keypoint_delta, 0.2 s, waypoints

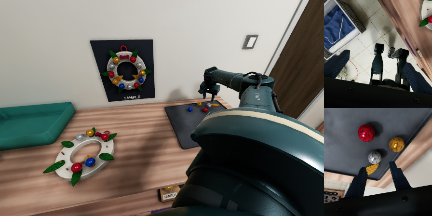R 324 413 706, 22 94 27, -77 0 64, 46. L -387 158 -33, 0 100 0, 64 0 77, 110. Base. Head -50 35. Camera 504, 0 57 82, 100 0 0

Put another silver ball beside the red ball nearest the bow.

R519517511502498505502497504 L500500500
